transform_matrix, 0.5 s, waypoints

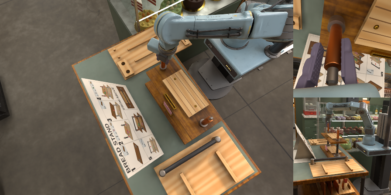R 578 40 247, 0 0 -100, -51 86 0, 29. Base. Camera 798 332 853, -11 -30 -95, -87 48 -5
matrix: -0.860 -0.511 0.004 0.578 -0.511 0.860 0.003 0.040 -0.005 0.001 -1.000 0.247; gripper: 0.029
base: 0.000 0.000 0.000

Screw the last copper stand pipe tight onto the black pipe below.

matrix: -0.363 -0.932 -0.001 0.570 -0.932 0.363 0.000 0.036 0.000 0.001 -1.000 0.247
